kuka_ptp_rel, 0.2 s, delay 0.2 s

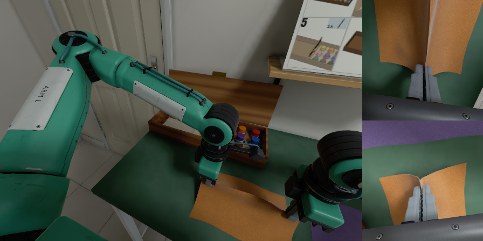R joints 120 45 -110 137 -75 77 0, 379 -162 67, 1 0 -100, -100 6 -1, 2. L joints 117 26 -105 127 108 -73 1, 390 47 67, 0 -1 -100, -100 7 0, 2. Torso joints 455. Base. Head 22 36. Camera 135 32 462, 75 30 -59, 38 -93 0

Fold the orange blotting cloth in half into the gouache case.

R: PTP_REL {A1 1.44, A2 -3.13, A3 2.18, A4 -2.66, A5 3.43, A6 0.89, A7 0.46}
R: GRIP(1.9)
L: PTP_REL {A1 2.01, A2 3.29, A3 1.09, A4 0.09, A5 2.17, A6 -2.61, A7 -2.75}
L: GRIP(1.3)
SET_torso({t1 1.4})
